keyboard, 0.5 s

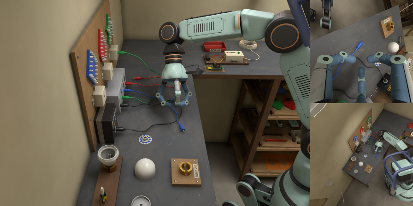R 73 539 688, 5 80 -60, -83 -30 -47, 30, tips 0 -23 132, 20 12 133, -20 11 133. Base. Camera 1452, 0 60 80, 100 0 0

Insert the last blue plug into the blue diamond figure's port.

> d15 f25 s28 q12
